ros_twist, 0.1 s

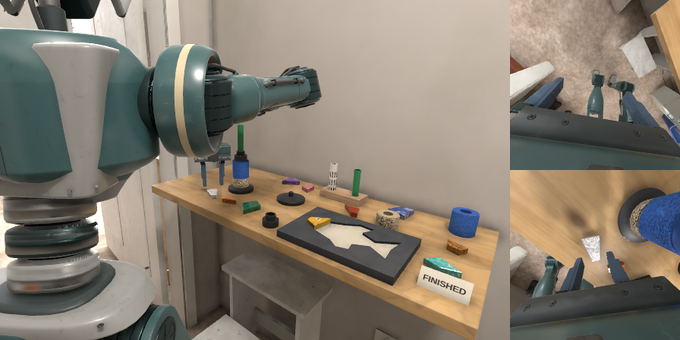R 439 -145 52, 0 0 -100, 33 -94 1, 42. L 340 220 172, 0 0 -100, 4 -100 0, 110. Base. Camera -443 -354 357, 96 8 -28, 9 -100 1

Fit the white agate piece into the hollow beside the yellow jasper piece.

right_twist: {linear: {x: 0.004, y: 0.003, z: -0.035}, angular: {x: 0.00, y: 0.00, z: 0.00}}
right_gripper: {position: 0.042}
left_twist: {linear: {x: 0.000, y: 0.000, z: 0.000}, angular: {x: 0.00, y: 0.00, z: 0.00}}
left_gripper: {position: 0.110}
cmd_vel: {linear: {x: 0.000, y: 0.000}, angular: {z: 0.00}}
